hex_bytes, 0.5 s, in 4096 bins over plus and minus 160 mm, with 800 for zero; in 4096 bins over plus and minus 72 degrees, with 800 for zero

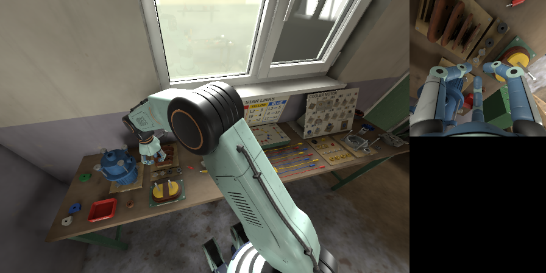R -242 561 391, -1 100 5, 33 5 -94, 24, tips 0 -21 145, 17 10 144, -17 10 144. Base. Head -26 46. Camera 1427, 0 72 70, 100 0 0

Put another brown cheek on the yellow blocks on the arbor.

9252EA99C8457FC884CA280079583588284885177D84B853800800800800800
